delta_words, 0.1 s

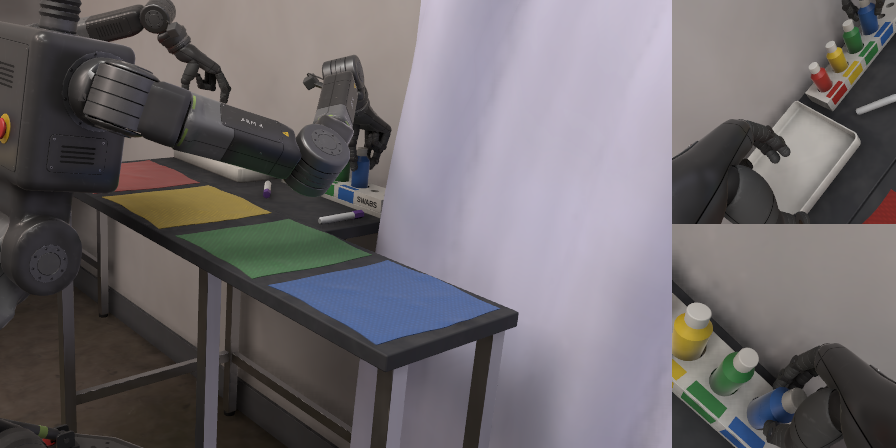R 81 354 1688, 0 100 0, 63 0 78, 29, tips 16 23 124, 24 68 125, 6 67 125, -10 43 56, -22 42 51. L -291 274 1869, 0 100 -1, -94 0 -35, 62, tips 15 -8 124, 23 -85 126, 6 -86 125, -10 -40 66, -22 -39 59. Base. Camera 445, 2 28 96, 100 -7 0

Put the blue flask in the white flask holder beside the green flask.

R down 5 close 15t501519495i499489497m501491497r500500500l501499501 L right 0 tipaway 0 close 1t500500500i500500500r500499500l501500499 B500500500
